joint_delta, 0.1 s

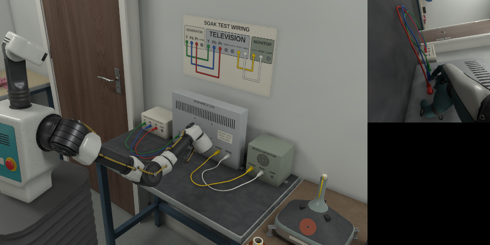R joints 43 27 66 80 -62 -106, 692 -317 837, 74 9 -66, 18 93 33, 38, tips 15 11 115, 15 83 116, 7 44 72, -10 40 63, -22 39 57. Torso joints 272. Base. Camera -699 -937 1703, 81 38 -44, 43 -90 0

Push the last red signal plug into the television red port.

R498502508498499507501t500499500i500501501m500500502r500500502l501500502 B500500500
